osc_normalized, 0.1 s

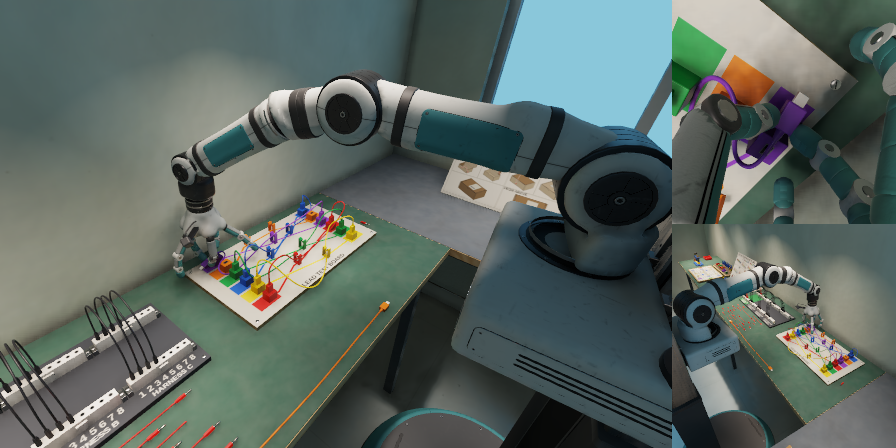R 773 90 800, 0 0 -100, 92 -39 0, 43, tips 0 -19 147, 74 -24 147, 9 8 146, -34 46 147, -112 -36 129. Base. Camera 162 532 1367, 41 -74 -54, -85 -52 7

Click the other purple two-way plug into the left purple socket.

[-0.002, 0.000, -0.011, 0.000, 0.000, 0.000, 0.65, 0.000, 0.000, 0.000, 0.000, 0.000, 0.000, 0.000, 0.000, 0.000, 0.000, 0.000, 0.000, 0.000, 0.000, 0.000, 0.000, 0.000, 0.000]
